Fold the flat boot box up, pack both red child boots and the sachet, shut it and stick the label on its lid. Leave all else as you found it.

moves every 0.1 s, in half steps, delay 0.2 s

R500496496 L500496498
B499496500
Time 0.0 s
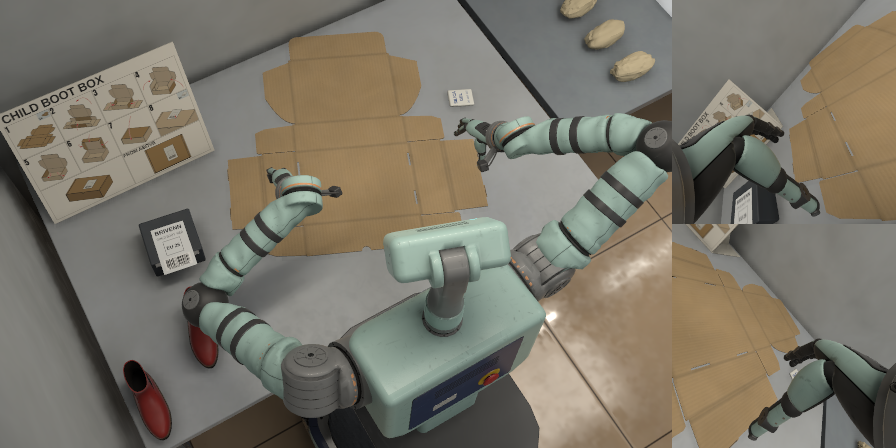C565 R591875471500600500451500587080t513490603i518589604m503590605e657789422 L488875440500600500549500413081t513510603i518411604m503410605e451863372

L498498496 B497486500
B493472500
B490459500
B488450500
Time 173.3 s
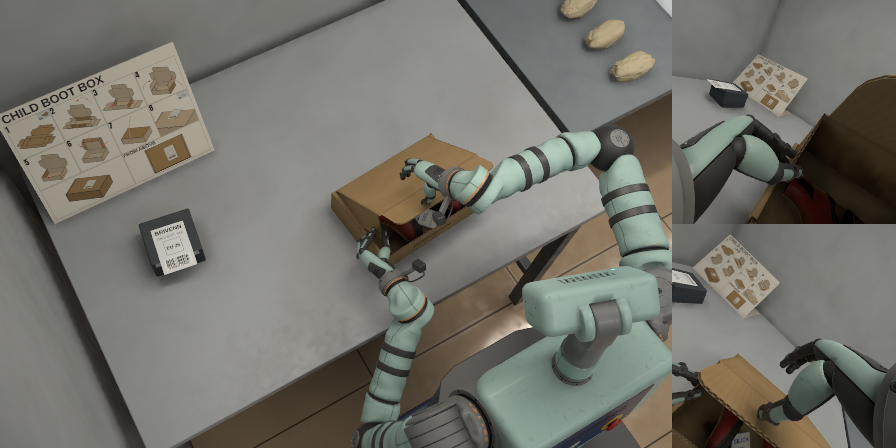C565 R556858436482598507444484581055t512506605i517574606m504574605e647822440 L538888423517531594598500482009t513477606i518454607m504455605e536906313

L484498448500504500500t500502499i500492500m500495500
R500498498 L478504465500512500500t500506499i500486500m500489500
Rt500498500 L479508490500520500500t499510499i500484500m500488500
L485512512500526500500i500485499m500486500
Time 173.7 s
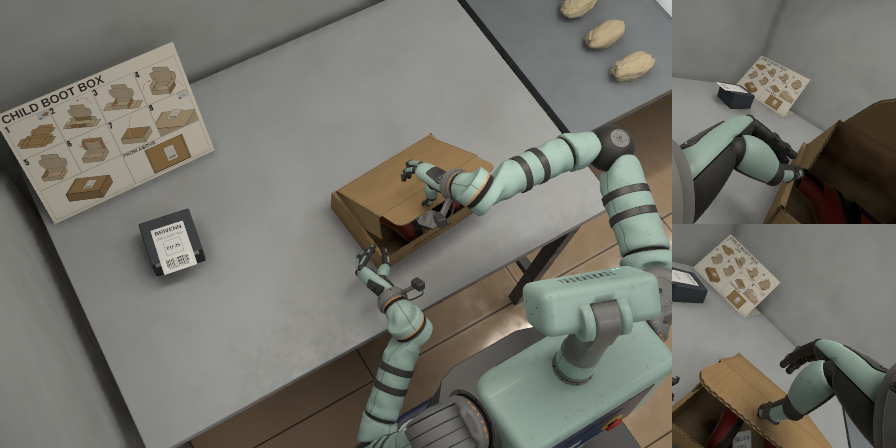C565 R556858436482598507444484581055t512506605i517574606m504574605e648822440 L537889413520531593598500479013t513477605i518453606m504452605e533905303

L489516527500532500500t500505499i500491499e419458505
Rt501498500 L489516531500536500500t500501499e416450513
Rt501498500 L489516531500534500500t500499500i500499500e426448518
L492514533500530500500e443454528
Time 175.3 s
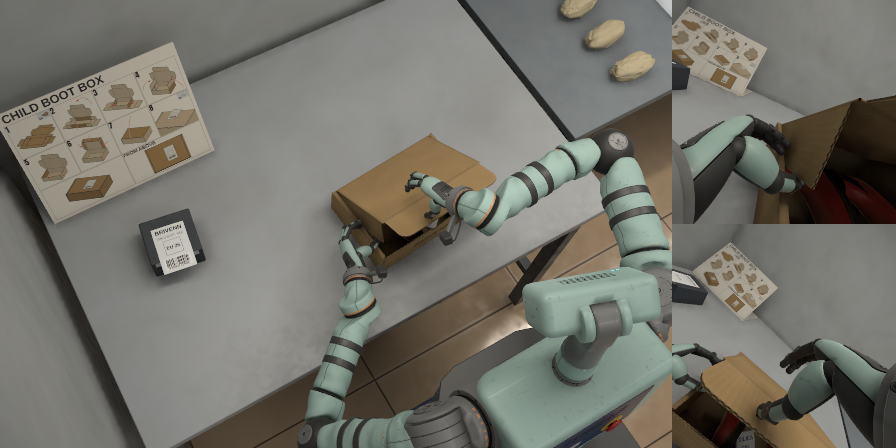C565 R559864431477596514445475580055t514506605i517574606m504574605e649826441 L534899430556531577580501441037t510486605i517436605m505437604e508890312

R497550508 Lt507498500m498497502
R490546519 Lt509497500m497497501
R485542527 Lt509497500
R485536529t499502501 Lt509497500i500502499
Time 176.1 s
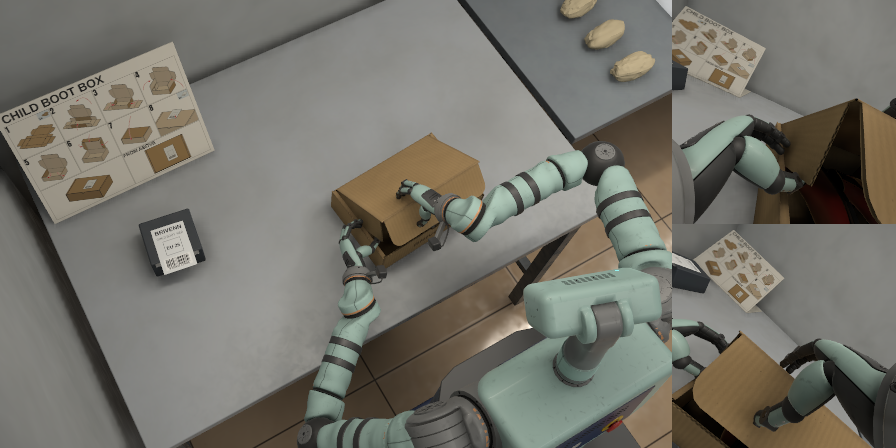C565 R555880436477596514445475580063t513499604i517574606m504574605e648837440 L534899430558530575579501438038t513485604i518435605m504436606e508890312

R497504510 L494502499496538498500t501496500i500503500m499502500
L494502499496538498500t499491499i499505500m500503499
R502504504502502500500 L494502499498538500500t498489498i499506499m500505499
R504512500508502505500 L494502499498538502500t497502500i500501500m499502500
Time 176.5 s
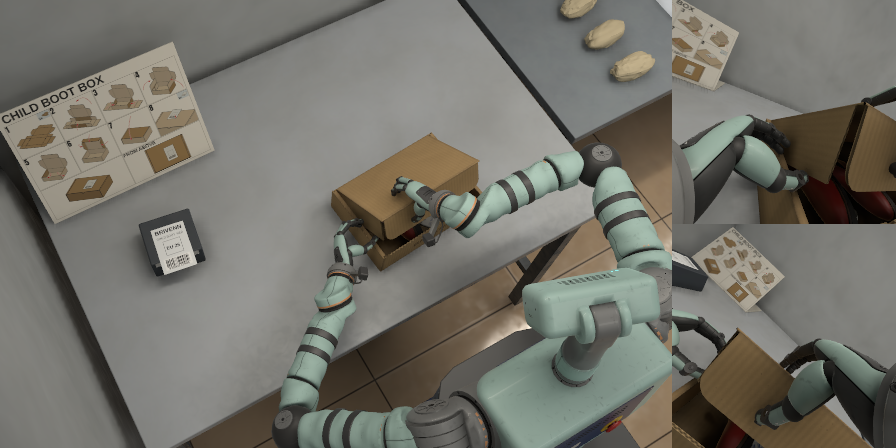C565 R554882439477596514445475580059t512501604i517572606m504573605e647838440 L533899429576530558560501420037t516484605i518435605m504435605e496876316

R506522497513500509500 L494500499496534502500
R509530493519500512500 L498500500496522500500
R511536489521500514500 Li500497501
R509538489521500514500
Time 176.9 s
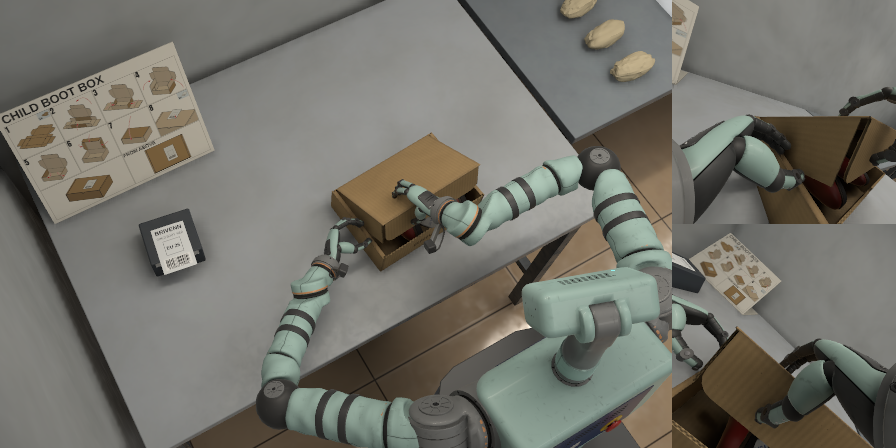C565 R554885438472594521447467578057t513502605i518572606m504573605e648841440 L531899429588531537538501408033t513483604i517438605m504436605e489861324

R509538491521500514500e503544488 L504500498t500501500i501497501
R509534489519500512500e503540488 Li501497501m498502500
R509530489513500509500e501534488 L502498498i501497501
R509518489498502500500t500505500i500497500m500496500 L493484489i501496501
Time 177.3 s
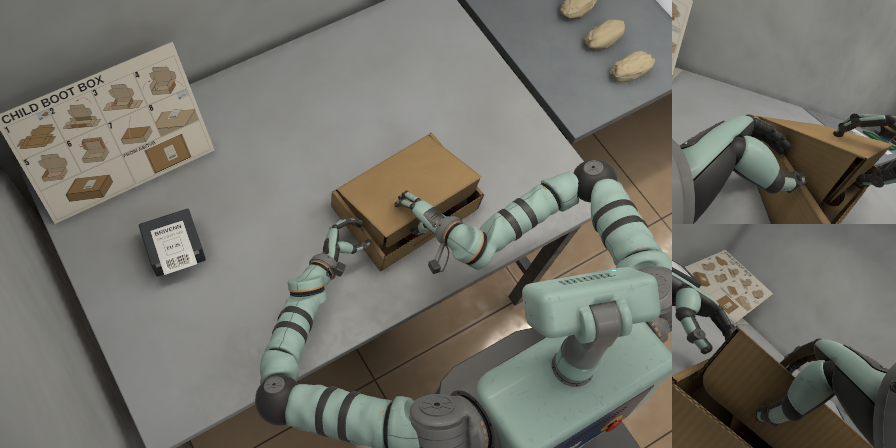C565 R556892436462586535451449571057t513503605i518572606m504573605e649851438 L531899429589530535537500407036t513485604i517438605m504436606e489859326

R509504491483502488500 L482466478m498502499
R509498491476500483500 L473454467i500500499m500500499
R507496491474500483500 L468448458i500502499m501499500
R507498493472500481500t501506500i500497500m499493499e493468507 L469446454
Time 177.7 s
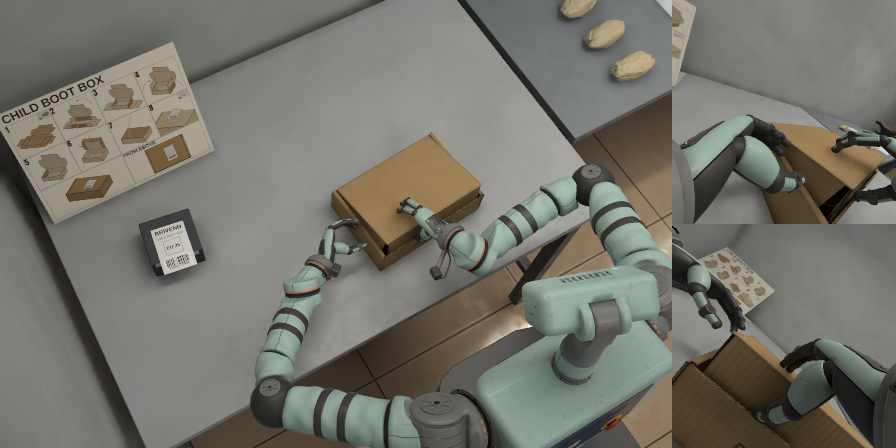C565 R557896434464587534451452572059t513503605i518573606m504575606e650855437 L529896427589531535537500407037t513485604i518434606m502437605e487855323

R505504494472500481500t500498500i500503500m500500499e491468507 L473450457
R502506496472500481500 L479462468
R502508498472500481500t499496500i500503500m500501500 L488476481
R502508500474500483500 L497488492
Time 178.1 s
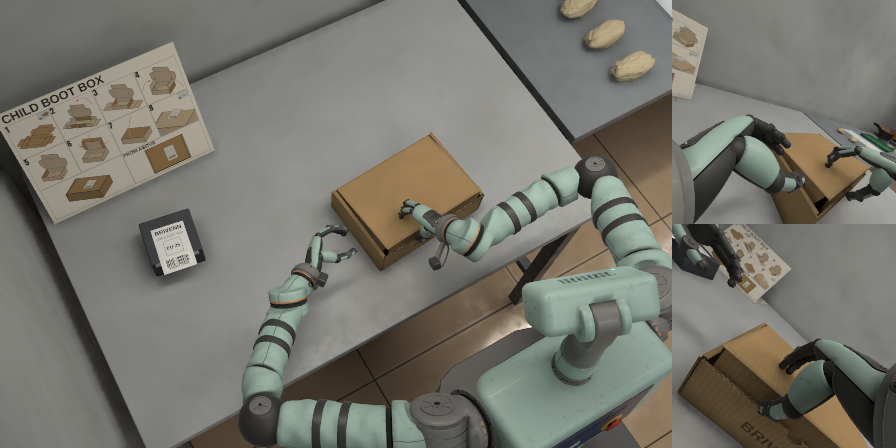C565 R559897432479597512445478580052t513508605i518572606m503574605e649849438 L521884416588531535537500407036t513485604i518436605m503437605e483844313

R502506502475500485500
R502508500481500488500 L502496498
R502510500487500493500m500498501
R502506498
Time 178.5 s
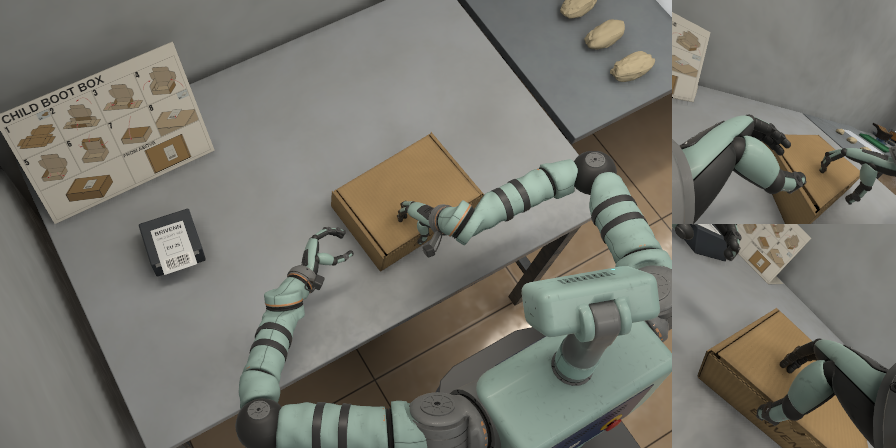C565 R559899432491599494443500582056t513505605i518573606m504575605e647845439 L520882415589531535537500407036t513485604i518436605m503437605e482841311

Rm500497501
Rm500497500
L502498500
R502496498m500497500
R502474500m500497500 L496498498502498504500
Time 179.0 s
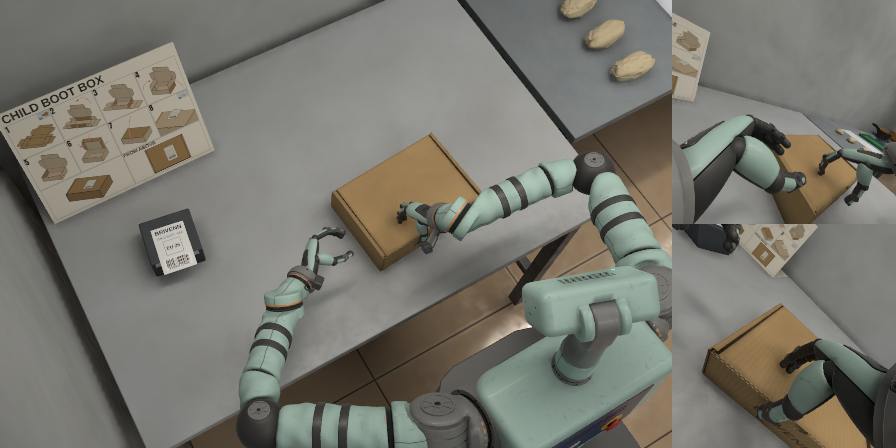C565 R559900432494599490444505582056t513505605i518573606m503575606e646845439 L520882415589531535536500407036t513485604i518436605m503437605e482841311

R504448504500498500500m500499500 L487500494503496508500t500497500i500503500m500503500
R507442509500494498500m500501500 L471502491502496514500t500495500i500505500m500505500
R510448515500490500500t500502500i500499500m500497500 L457506489504492521500i500505500m500505500
R515462524502484500500t500507500i500493500m500491500 L447508488505490527500t500499500i500501500m500501500
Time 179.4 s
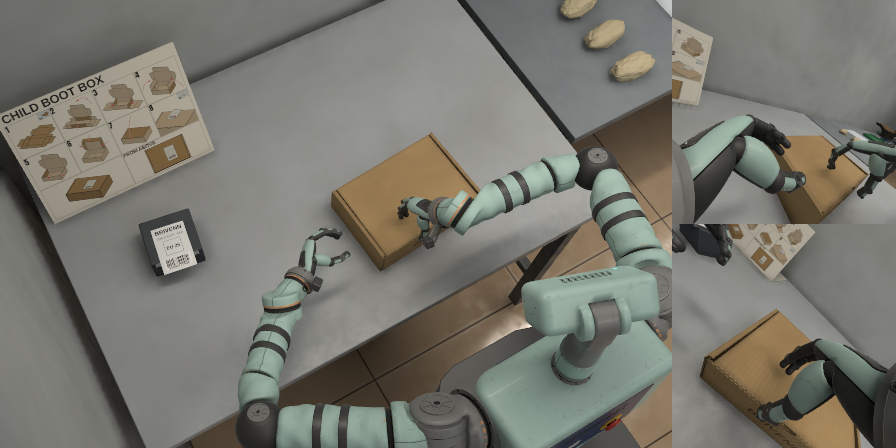C565 R559893432494599489442505582055t513505605i518573606m503572605e647841440 L517883414587534537538503408034t513484604i518438605m503438605e482841310

R522474535502478500500t500511500i500489500m500488500 L439510487505488531500t500495499i500503499m500502499
R528486541502470500500t500511500i500489500m500490500 L435512487506488533500t500499500i500501500m500501500
R529492545504466500500t500510500i500495500 L433512487506488533500t500496499i500503499m500502499
R529494549504466500500t500503500i500495500m500497500 L435512485506486533500t501493498i500505499m500503499
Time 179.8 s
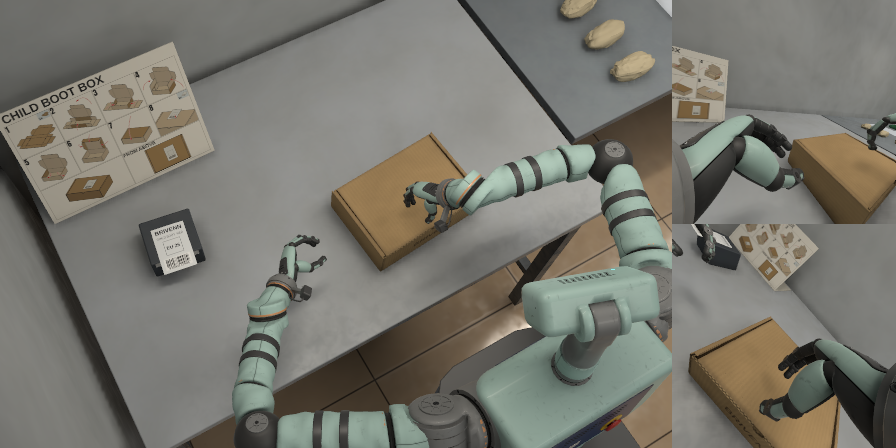C565 R562886439496599490431505573039t513512605i518566606m504563605e653837441 L504886412575550544543514411026t513479604i518442605m503441605e482839305

R531494550504466500500t500503500 L433512485506486533500t500500501i500499500m500500501
R531494548504466500500t500503499i500495499m500498499 L433514485506488533500t500498500i500501500m500501500
R531496548504464500500t500502500i500499500m500500499 L435514485506488533500t499504501i500498501m500499501
R529494547504464500500t500501500m500501500 L435514487506486533500i500499501
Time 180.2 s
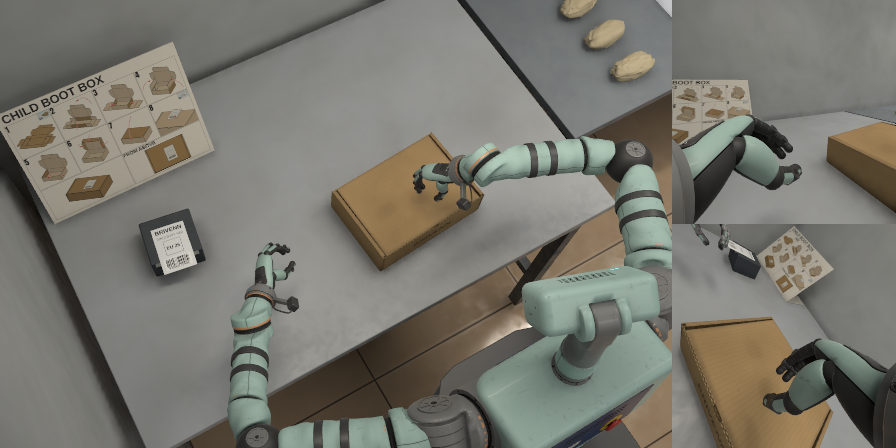C565 R569885450498600492415503552028t513518605i518560606m504559605e663837441 L488890409555564553546530416020t513476604i518444604m503443605e482841300

R531494548504466500500m500501500 L435514487506486533500
R531496548504466500500 L435514487506486533500
R529494547504464498500 L437514487506488533500
R529494545504464498500 L437514487506488533500
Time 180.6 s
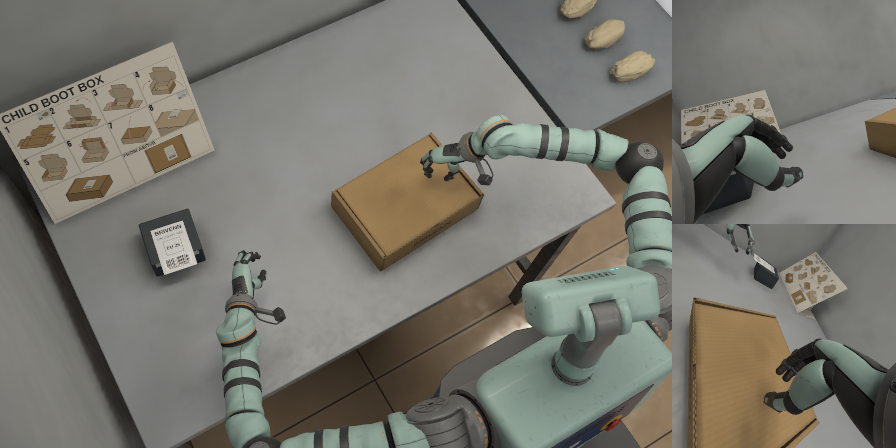C565 R575885461500600494404502528026t513520605i518559606m504559605e669838441 L472894406533573561544545422024t513479604i518442605m503443605e484846295

R531494546504464500500 L435514485506486533500
R531494548504464500500 L435514485506486533500
R529496547506464501500 L435516487506486533500
R529496547506466501500 L435516487506486533500
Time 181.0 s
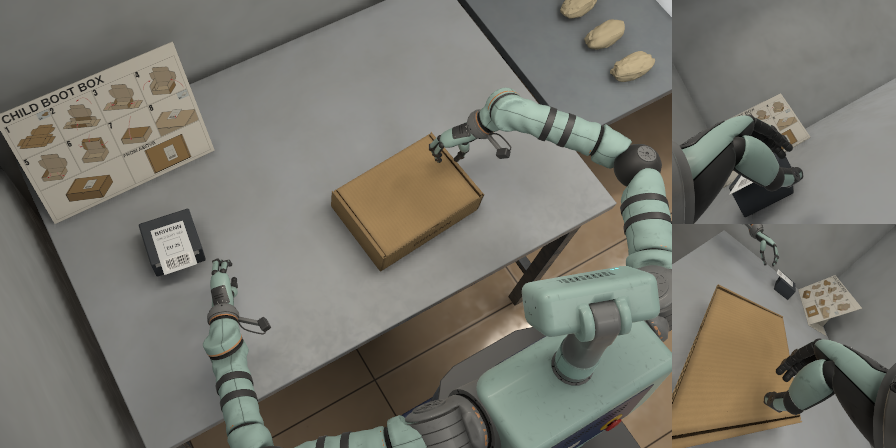C565 R580884470501600496400502504026t513520605i518559606m504559605e668840440 L458897403511575565540557428024t512479604i518442606m503443605e486856293

R529494543504468498500 L437516487507488531500
R519494526502480498500 L445514490507488529500
L455512491505490525500
L469506493504492517500e517536524
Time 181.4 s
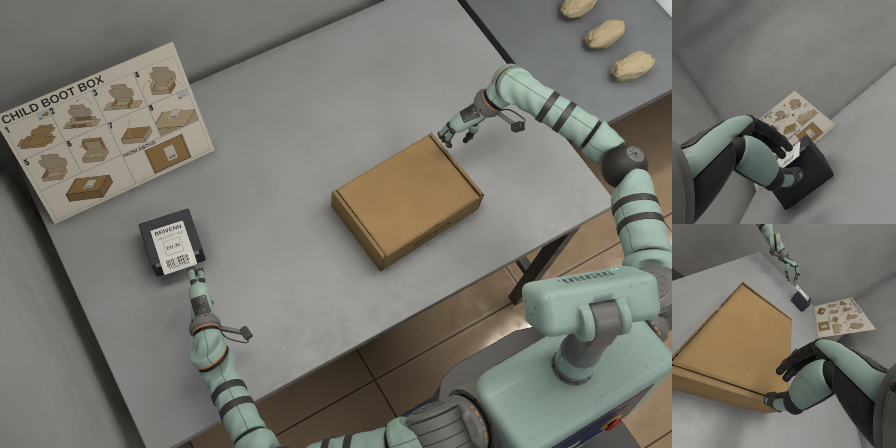C565 R586883481502600499402501478026t513520605i518559606m504559605e662841441 L442901400487572568531569434024t512479604i518442606m503443605e491867295

L483500494503494510500e514524518
R502498498502500500500 L494498497e507512511
hold
hold
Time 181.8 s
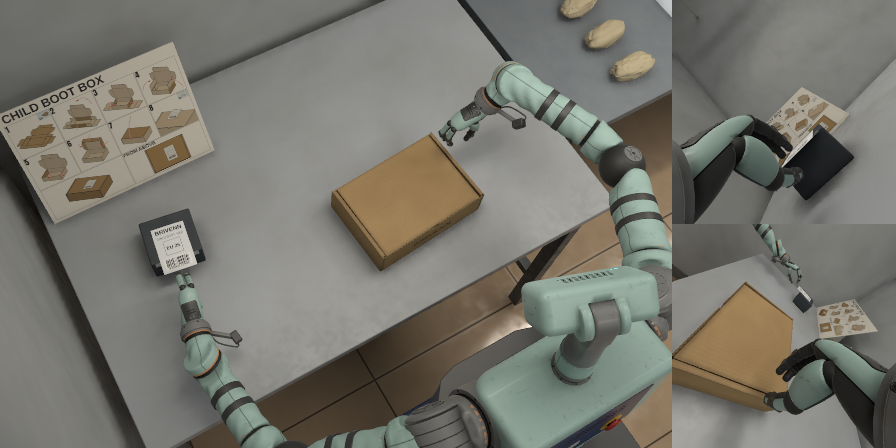C565 R587883482502600500403502476026t513520605i518559606m504559605e661841441 L434904399473567569525574438024t512479604i518442606m503443605e495875298

hold
L502496498
hold
hold
R504496498 L504496500
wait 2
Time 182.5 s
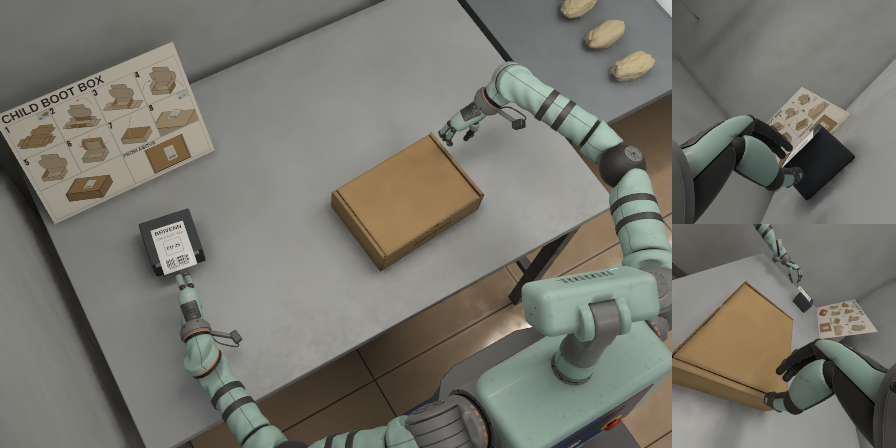C565 R587883482502600500403502476026t513520605i518559606m504559605e661841441 L434904399473567569525574438024t512479604i518442606m503443605e495876299

hold
L491496523500502500500
L481496548500504500500
L480496552
L485494545
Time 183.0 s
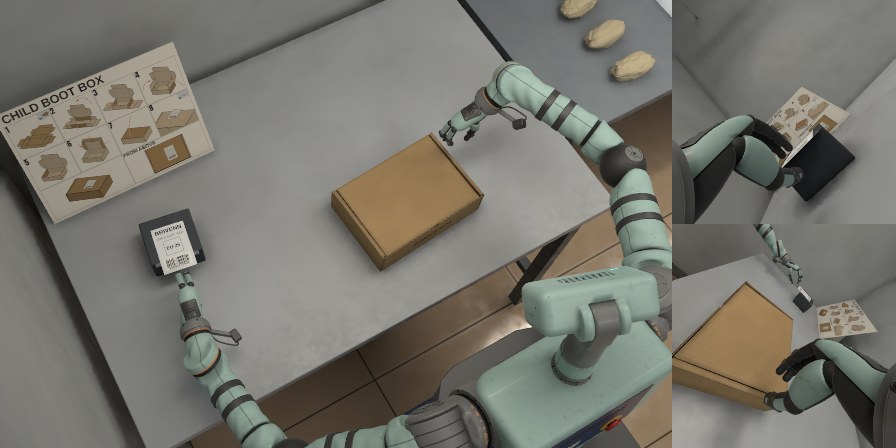C565 R587883482502600500403502476026t513520605i518559606m504559605e661841441 L433904401473567569524574438024t512479604i518442606m503443605e495875302

L493494523500500502500
hold
hold
L502496498t500498500i500504500m500503500
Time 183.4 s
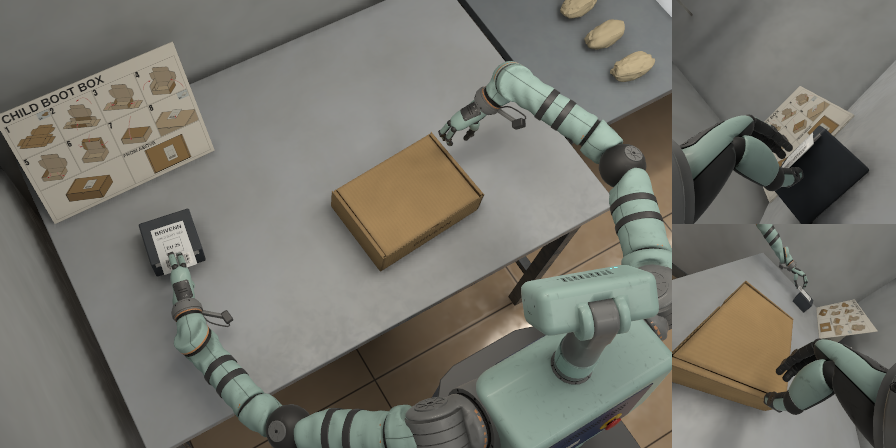C565 R587883482502600500403502476026t513520605i518559606m504559605e661841441 L429904410474567570523574437024t512479604i518442606m503443605e493873315

R502498498 L502496500t500495500i500506500m500505500
Li500506500m500505500
Lt500496500i500506500m500506500
Lt500496500i500506500m500506500
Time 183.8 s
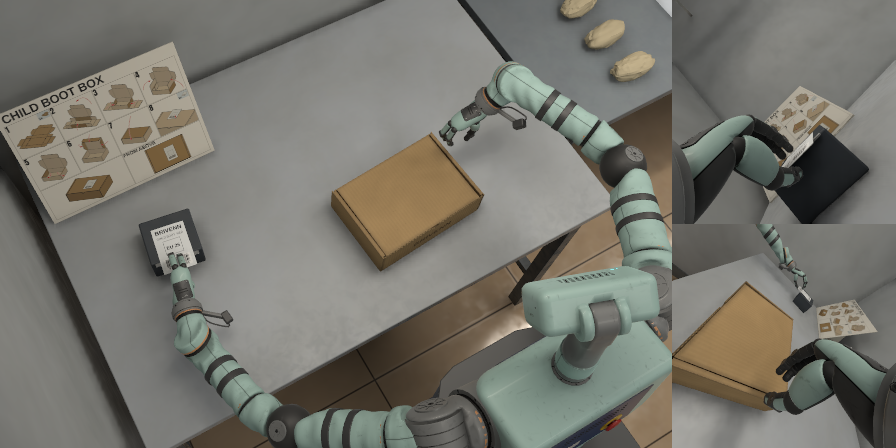C565 R587883482502600500403502476026t513520605i518559606m504559605e662841441 L429904410474567570523574437022t513478604i518444606m503444605e494873315

Li500506500m500506500
Lt500496500i500507499m500506499
Lt500496500i500506499m500506499
Lt500496500i500502500m500505500
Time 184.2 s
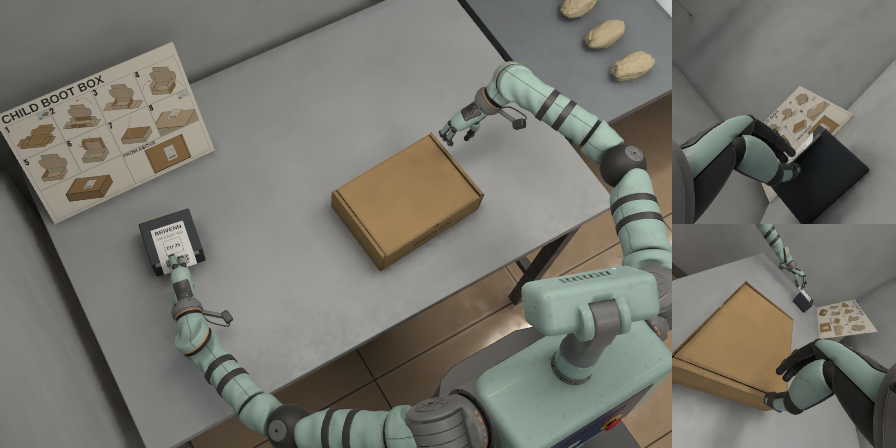C565 R587883482502600500403502476026t513520605i518559606m504559605e662841441 L429904411474567570523574437008t513472604i518452606m503452606e494873315

Lt500498499i499502499m500501499
Lt501493498i499505498m500502498
Lt501493498
L502494496t501492498i500506498m501504499
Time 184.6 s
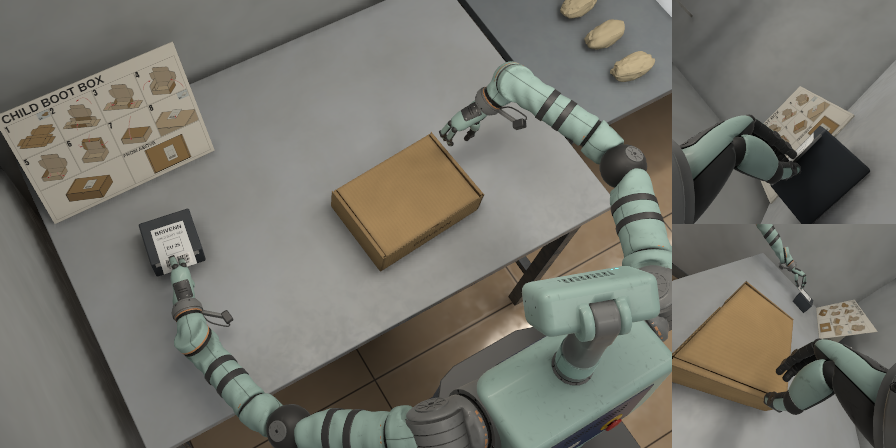C565 R587883482502600500403502476026t513520605i518559606m504559605e661841441 L429903410474567570523575437005t512472605i518455606m503455606e493873315

L505482489m501504499
L508468481t500493498i499507497
L511456469t501494498i499509497m500505498
L516448466t501493497
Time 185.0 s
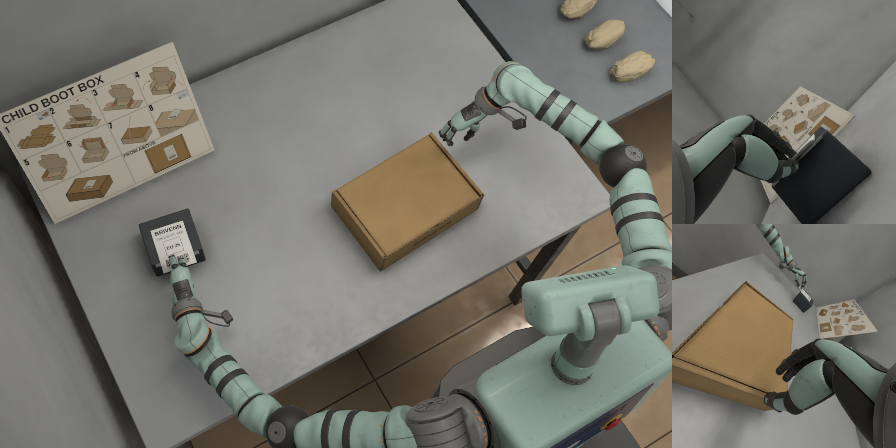C565 R587883482502600500403502476026t513520605i518559606m504559605e662841441 L429902410474567570523575437000t513468604i518456606m504455606e493872313

L517446460t501492497m500504498
L517446456t501490496i499507497
L519450456t501489496i499507497
L519454458
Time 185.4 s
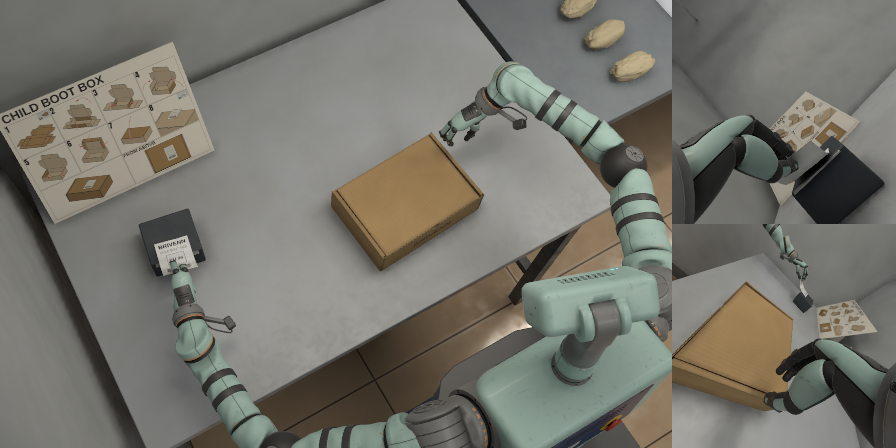C565 R587883482502600500403502476026t513520605i518559606m504559605e662841441 L431894404473567569523574437000t513468604i518459605m504457605e490868300

L514466467
L510478479
L507488491
L502496496
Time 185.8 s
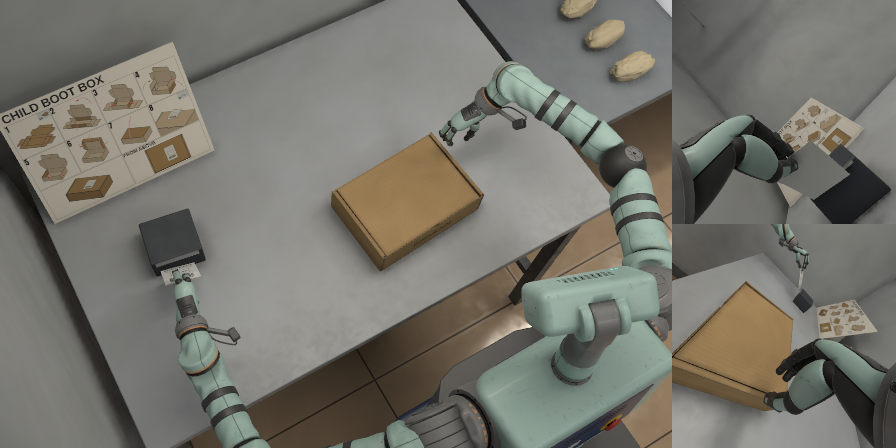C565 R587883482502600500403502476026t513520605i518559606m504559605e661841441 L435884394473567569523574437000t513467603i518459605m504457605e489861288

hold
hold
L518492504502498500500
L537488510504496500500
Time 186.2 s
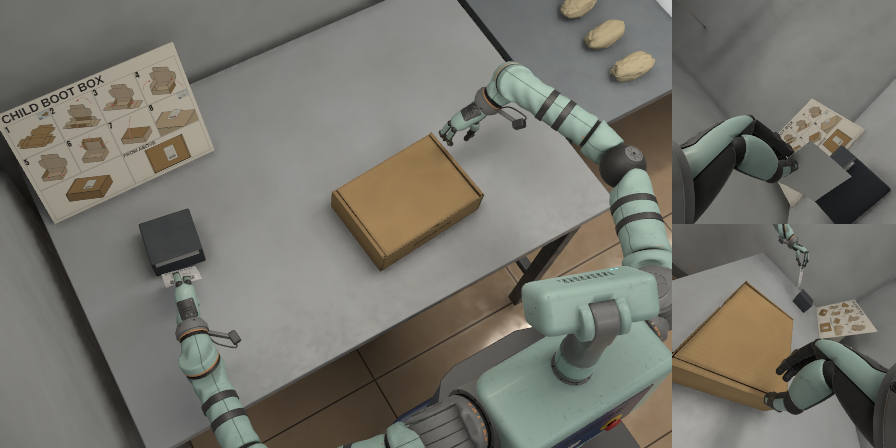C565 R587883482502600500403502476026t513520605i518559606m504559605e661841441 L435883393474567570523574437000t513467603i518459605m504457605e490861286

L560484519506494503500
L581484529506492503500
L592484540506492503500
L597490547504494502500
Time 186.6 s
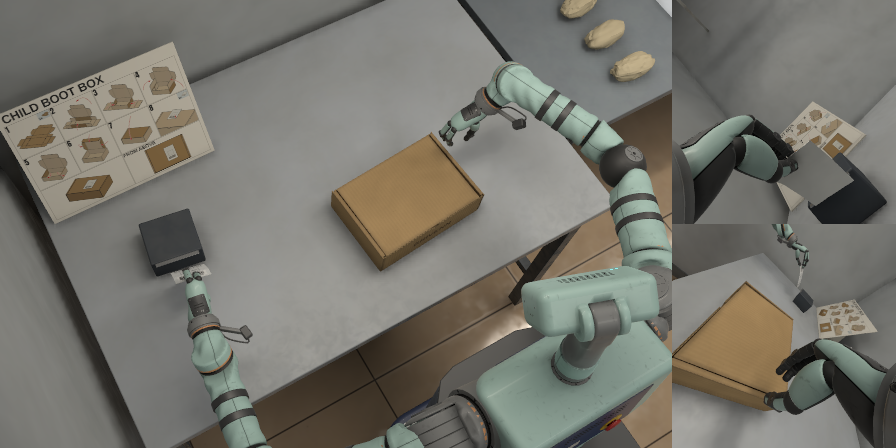C565 R587883482502600500403502476026t513520605i518559606m504559605e661841441 L441881395472565570524576439000t512467603i518459605m504457605e491863284

L597492549504496502500e510536535
L597492549504496502500
L595492551
L595492551502498500500
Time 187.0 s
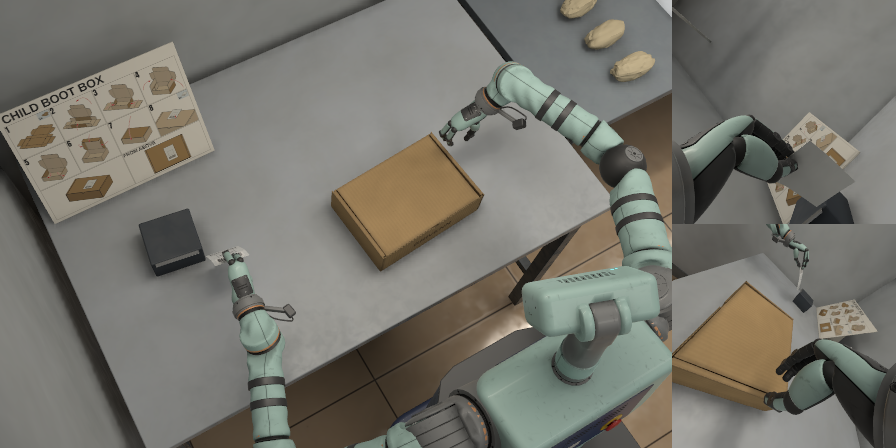C565 R587883482502600500403502476026t513520605i518559606m504559605e661841441 L463879406466562571526578444000t512467603i518459605m504457605e494872288

L597494551504496500500
L597494549504496502500e539550569
L595494549502496502500t503489497i498507497e542542573
L595494551502496502500e550540576
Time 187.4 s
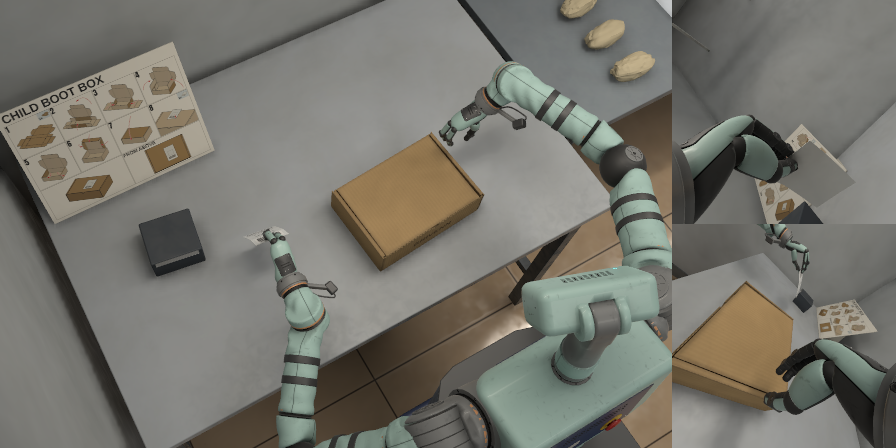C565 R587883482502600500403502476026t513520605i518559606m504559605e661841441 L484878418463560571527580446000t512467603i518459605m504457605e500883301

L595494551504496500500e558538577
L595494549504496500500e562532575
L595494549504496502500t503490496i500509496e564526573
L595494551e569520572
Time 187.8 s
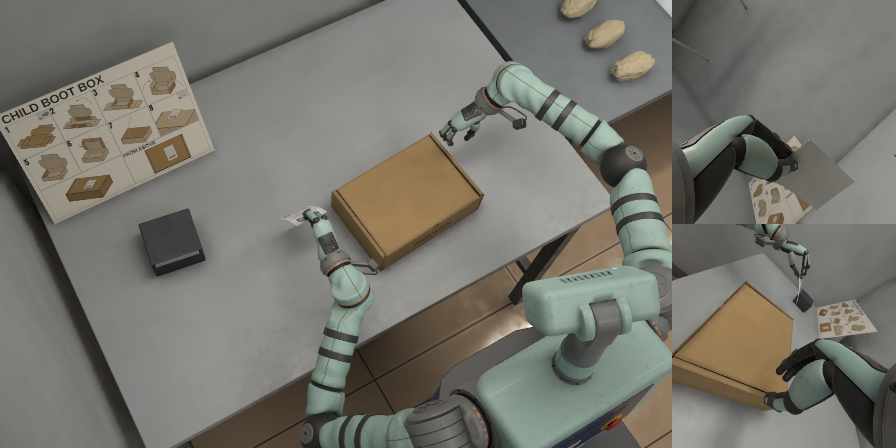C565 R587883482502600500403502476026t513520605i518559606m504559605e661841441 L502878428460559571528581448000t512467604i517459605m504457605e511892317

L595494551502498500500e571512570
L593494548504496500500e567502568
L593494548504496502500e553488570
L593492548502496502500e553482570
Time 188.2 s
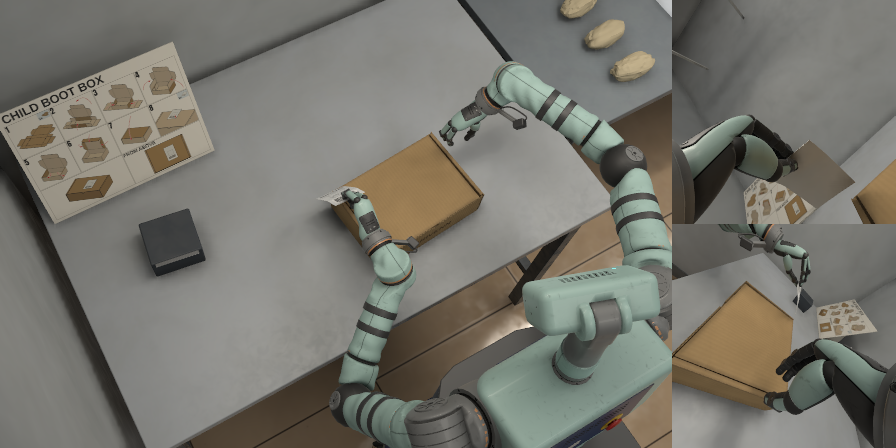C565 R587883482502600500403502476026t513520605i518559606m504559605e661841441 L525877442457557571528582451000t512467604i517459605m504457605e526897333

L593494548502496500500e565480566
L593496546504496500500e572478558
L584502537e563476549
R498498496 L572512526502498500500e540476541
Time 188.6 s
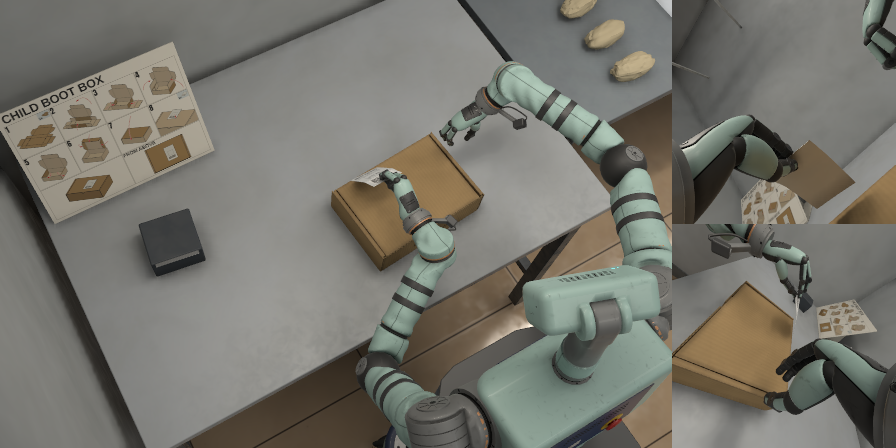C565 R587883482502600500403502476026t513520605i518559606m504559605e661841441 L546876453454554570529584454000t512467604i517459605m504457605e540894348

R487500491 L552530506e513482526
R472504483 L532544487e495494506
R449510472 L519546476e490502495
R429516464 L515544471e491506491
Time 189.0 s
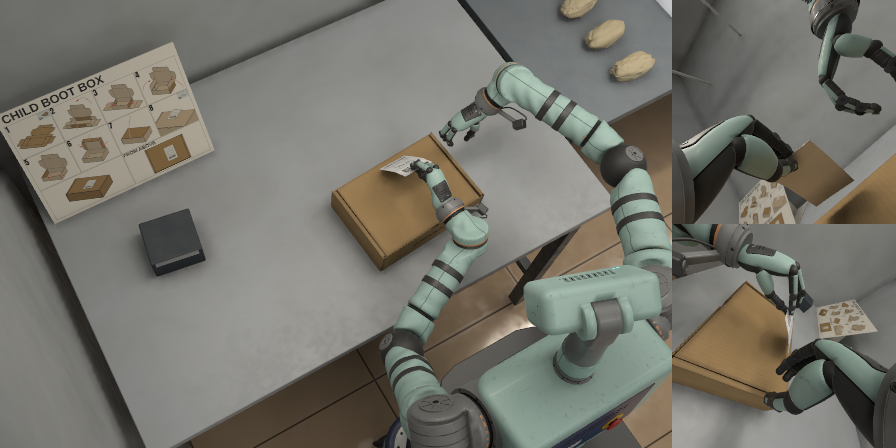C565 R586884482502600500403502476026t513520605i518559606m504559605e661842441 L562880460452553570529585456000t512467604i517459605m504457605e549889356

R420520459 L515540473e493506493
R418522457 L513534475e499508492
R426526460 L510530479
R437528465 L510526483
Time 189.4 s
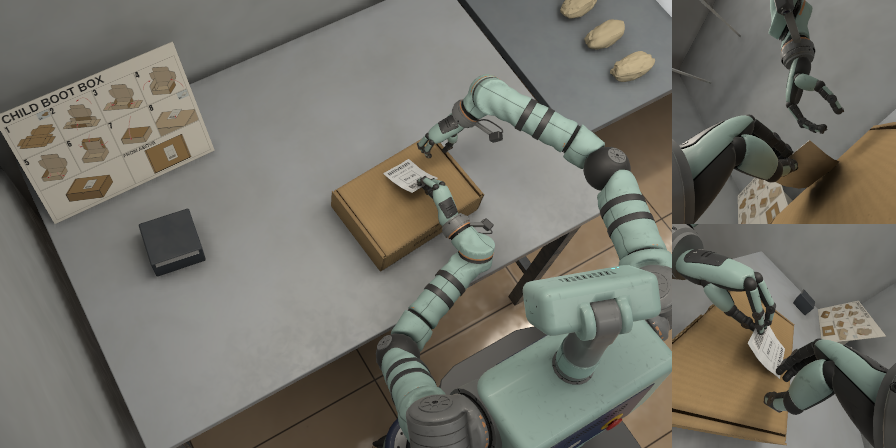C565 R572888475502600500403502475026t513520605i518559606m504559605e652844440 L567890455452553570529585456000t512467604i517459605m504457605e547890355

R458534475 L505514489
R479538486
R495534491
R500526496 Lt502492497i500506497m500502499
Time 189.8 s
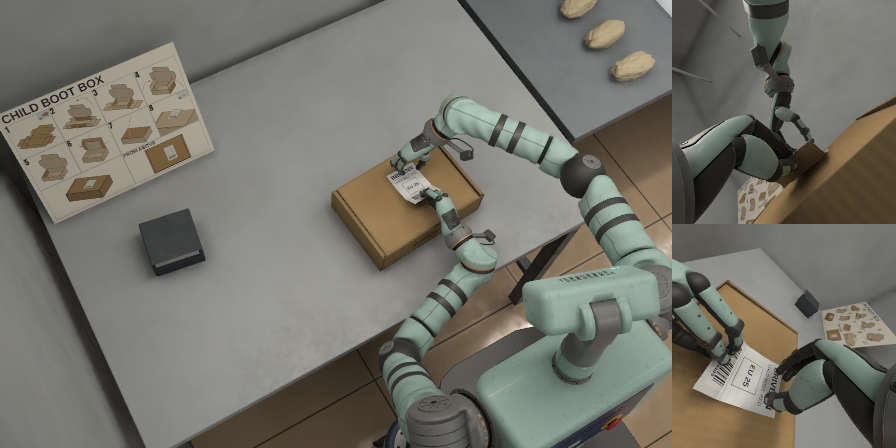C565 R559895468502600500403502476026t513520605i518559606m504559605e641847437 L569896452452553570529585456000t512467604i517459605m504457605e549893352

R500512496 Lt501497499i500502499m500501500
Lt500501500i499500500m500499500
R502508498 Lt500501500i500499500m500498500
Ri501501500 Lt500502500i500498500m500497500
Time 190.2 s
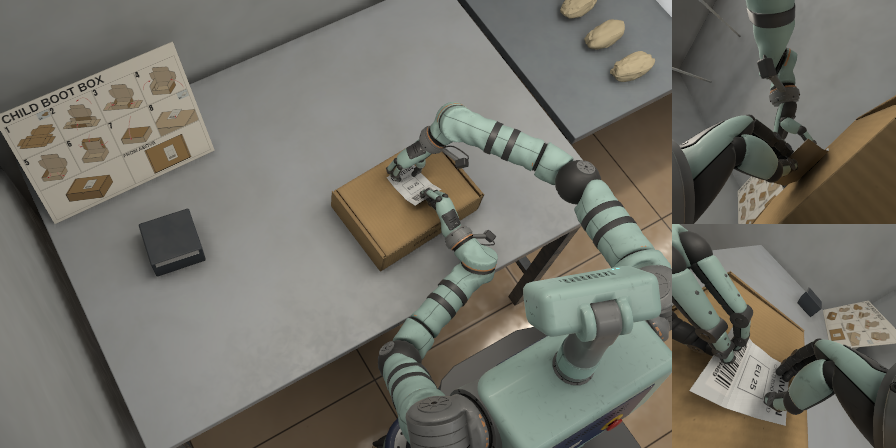C565 R558900467501600500403501476026t513520605i517558605m504559605e640850436 L569896451452553570529585456000t513467604i518458605m504458605e549893352

Rm500500501 Lt500503500i500498500m500497500
Ri501502500 Lt500507500i500493500m500492500
Lt500514500i500486500m500487500
Lt500520500i500484500m500485500
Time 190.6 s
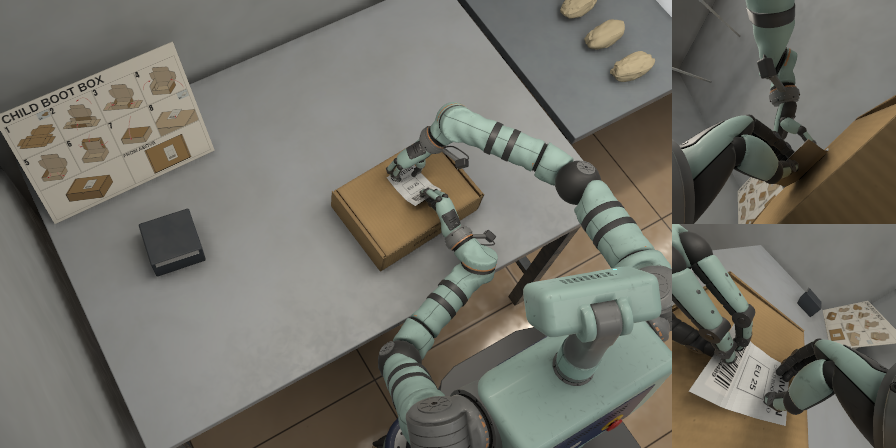C565 R558900467501600500403501476026t513520605i518558605m504559605e640850436 L569896451452553570529585456001t512469604i518457605m504455605e549893352

Ri500502501 Lt500519499i500486500m500489500
Lt500515499
Rt499501499
L503498494
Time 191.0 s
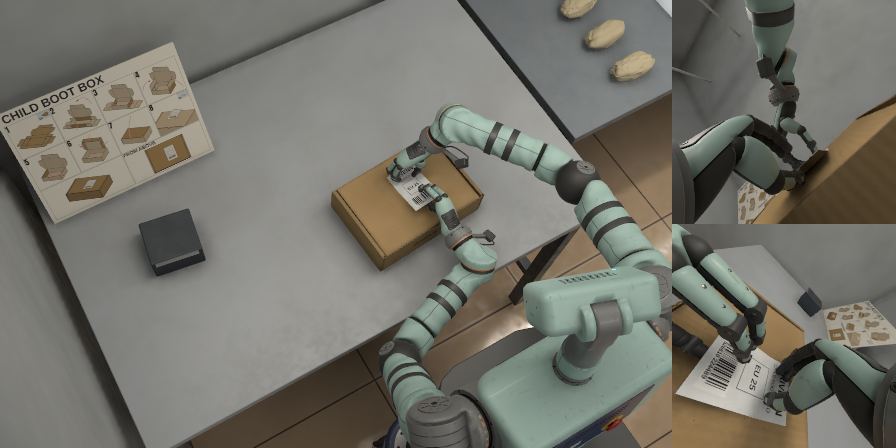C565 R558900467501600500403501476026t513520605i518558605m504558605e640850436 L568896452452553570529585456033t513486604i517441605m503440605e549892352

L510494485
Ri500503501m500501502 L517490476
Rt500499501 L519488470t499507500
Rm499502502 L519488470t500503501
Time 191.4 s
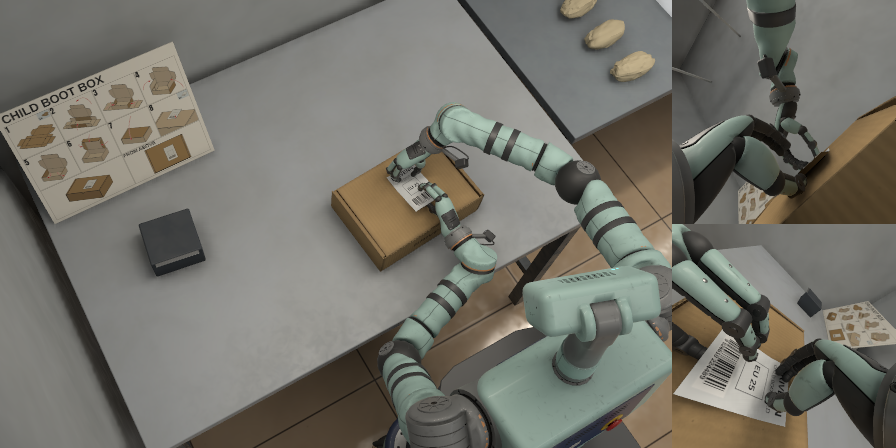C565 R558900467501600500403501475024t512521604i518557605m504557605e640850436 L569896451452553570529585456039t513489603i518437605m503438605e549893352

L522488464t500494501
R504506500i499504500 L527482459t500490501e506510485
R507488509 L529466455t500490500e499502494
R510472517m500502501 L527454457
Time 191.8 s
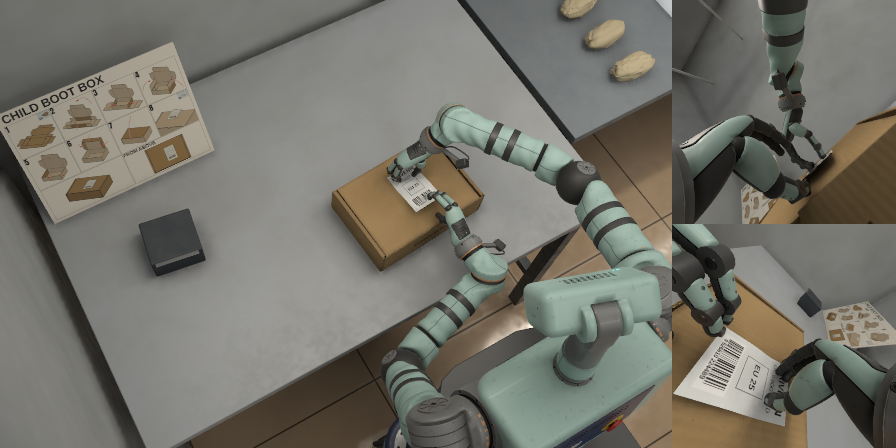C565 R558900467501600500403501475025t512520605i518558605m503558605e640850436 L574893444452553570529585456044t513494604i518437605m503438605e550896348

R505472511i500499500 L517468472t500497500e502500500
R502484500i501498500m501499499
Ri501497500 L500494496
Rm500499499
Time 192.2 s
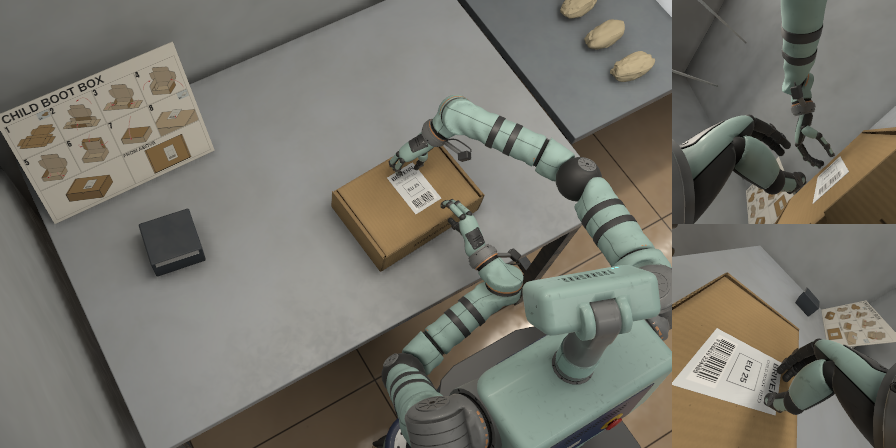C565 R559897470502600500403502475028t512520605i517561605m503560606e640848437 L579887436453553570530585456035t513485604i518437605m503438605e551897346

Ri500499500
hold
L498498498
R498498496 L498500498
hold
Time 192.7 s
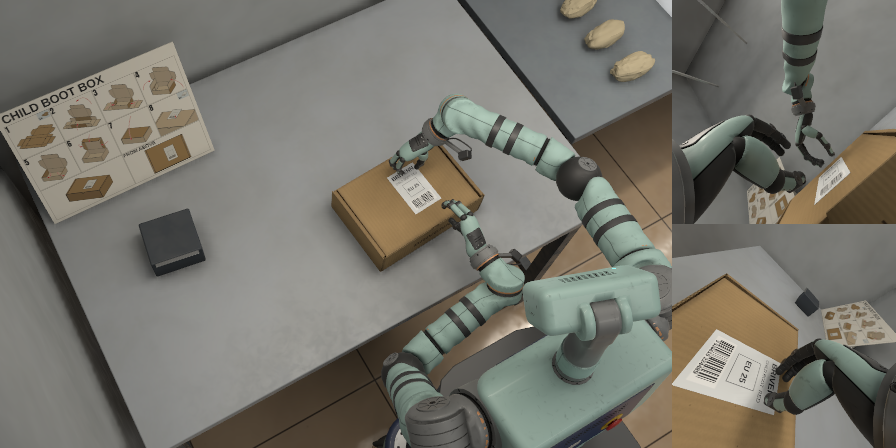C565 R559896470502600500403502476026t512520605i518558605m503559605e640848437 L579886436452553570530585456034t513484604i518437605m503438605e551897347

hold
hold
R500512498 L489494491
R502528496e490508495 L478488483t500503500i500497500m500496500
R510524483e514510502 L461484472t500509500i500491500m500490500
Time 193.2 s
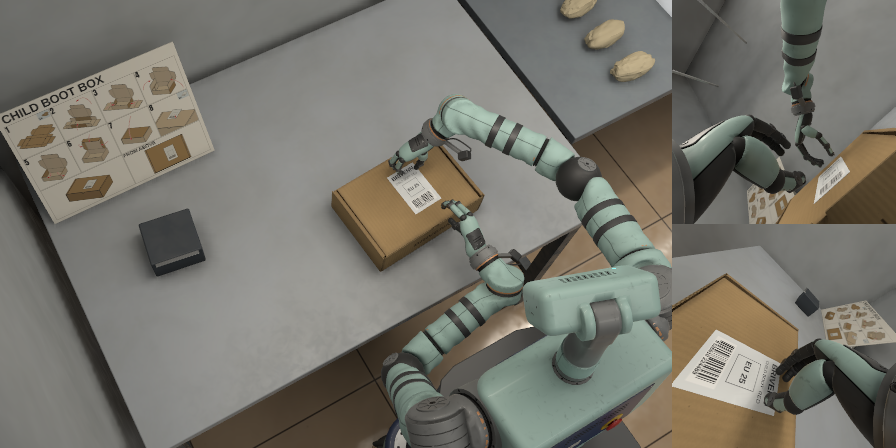C565 R559896470502600500403502476026t512520605i518558605m503559605e640848437 L579887436452553570530585456034t513484604i518437605m503438605e551897347

R520512466 L446478462t500514500i500486500m500485500
R532510451 L431472454t500517500i500483500m500483500
R538510444 L423470449t500517499i500483499m500482500e428502458
R537510442 L427472452t500514498i500488499m500487500e432496460
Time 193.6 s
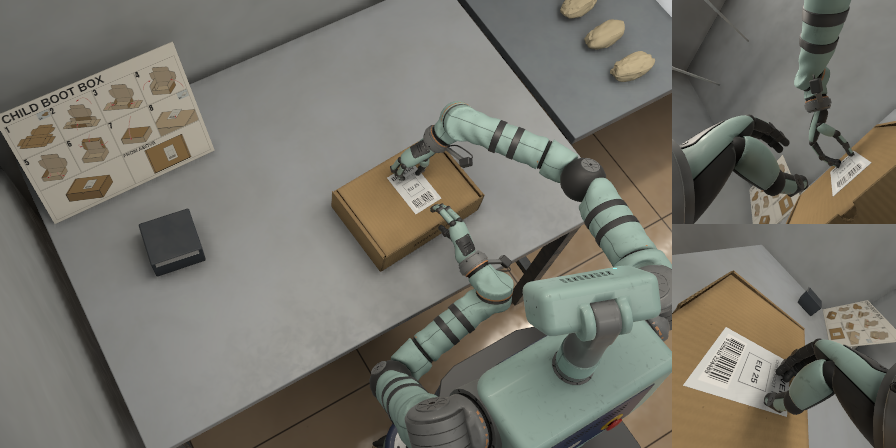C565 R561900467501600501403501476026t512520605i517558605m503558605e644850437 L571884430453553570530585456050t513491605i518429605m503429605e543898342

R532510445t501500499i500501500 L436474459i500493499m500492500e446496464
R515510455 L455480471t500504499e463496474
R493508469t502500500i501502501 L474488481
R478508496i501503501m501502501 L487494491
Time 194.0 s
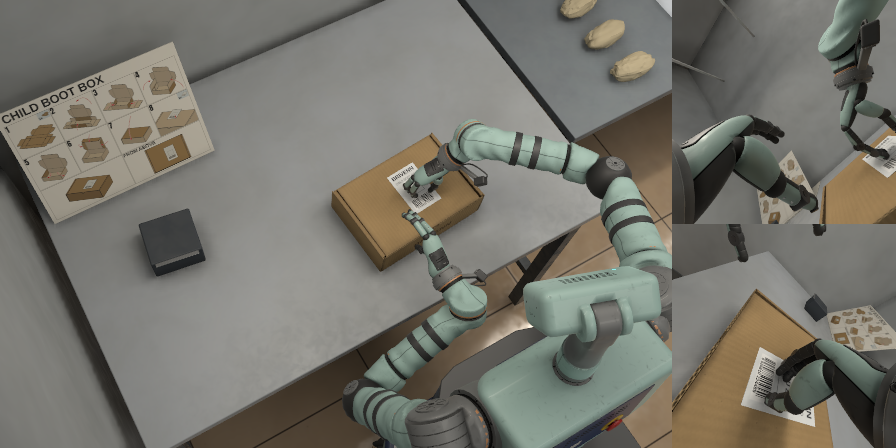C565 R567900457501600501403501476025t512520605i517558605m503558605e658850439 L557878421453553570529585456081t513508604i518413604m503412605e529898332

R467506523
R461506542i501506502m500504502
R460506554t499502500
R461506558i500506501
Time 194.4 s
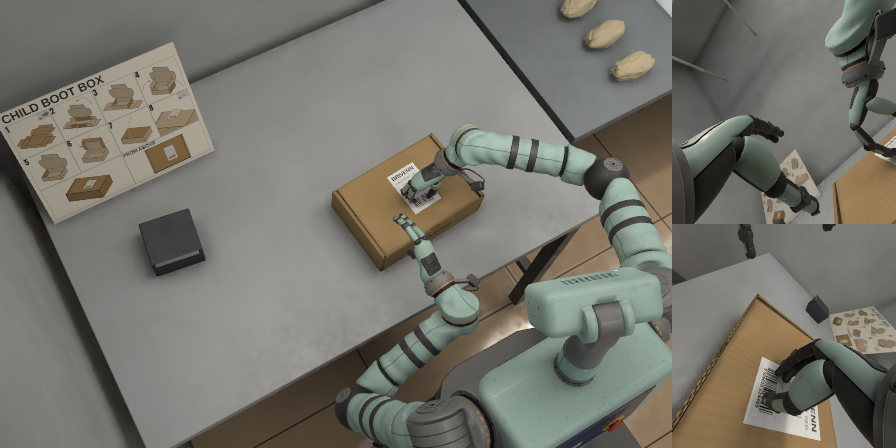C565 R564901454501600500403501476025t514519605i518555605m504557604e653850439 L553876417452553570529585456081t513510603i518411604m503410605e526898330

R468502553t499501500i500507501m500504502
R494484536t499500500i499506501
R522462517t499498500i499507501m500506502
R547448509t499492500i499506500m500508500
